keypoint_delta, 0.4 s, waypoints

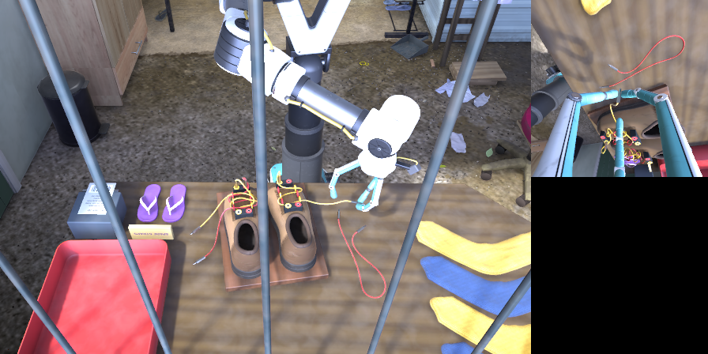R 215 897 769, -14 99 8, -73 -4 -68, 39, tips 0 -9 199, 7 5 199, -52 30 200. Base. Camera 1835, -1 72 69, 100 2 0

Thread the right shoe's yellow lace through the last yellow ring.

R466557457474500492485493527t500505498i493492496m500501500 B500500500
